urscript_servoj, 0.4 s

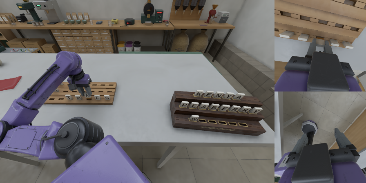R joints 166 51 29 62 8 -156 70, 431 -519 1386, 0 0 -100, -17 -99 0, 94. L joints 107 137 97 127 -31 -146 93, 184 555 1118, 0 0 -100, 71 -71 0, 29. Torso joints 839. Base. Head 45 46. Camera 107 58 1556, 49 49 -72, 71 -71 0
servoj([2.9057, 0.8923, 0.5114, 1.0799, 0.1328, -2.7210, 1.2291]) # right
rq_move(0) # right
servoj([1.8709, 2.3928, 1.6851, 2.2118, -0.5360, -2.5550, 1.6196]) # left
rq_move(177) # left
set_torso([0.839])
set_base([0.000, 0.000, 0.0000])
set_head([0.7880, 0.8025])

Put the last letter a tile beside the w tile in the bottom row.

servoj([2.9008, 0.8834, 0.5097, 1.0681, 0.1425, -2.7249, 1.2271]) # right
servoj([1.6140, 2.1681, 1.9581, 2.1815, -0.3644, -2.4953, 1.7997]) # left
rq_move(218) # left
set_torso([0.836])
set_base([0.000, 0.000, 0.0003])
set_head([0.7851, 0.8013])
